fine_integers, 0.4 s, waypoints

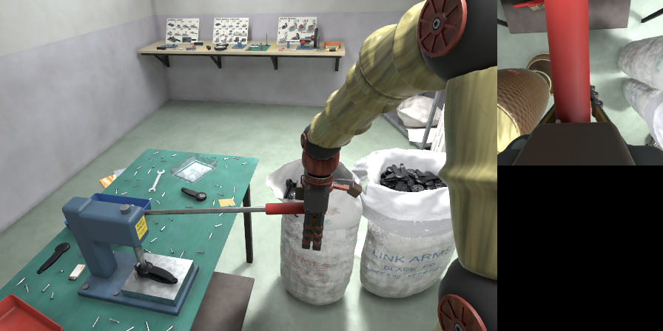R 321 -319 954, 0 1 -100, 34 -94 -1, 17. Base. Camera 124 233 1532, 48 -70 -53, -84 -54 -4
32100,-31917,95420,-30868,-5338,-86,1744,0,0,0

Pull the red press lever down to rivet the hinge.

32239,-31985,94787,-30887,-5347,-155,1749,-3,0,-2
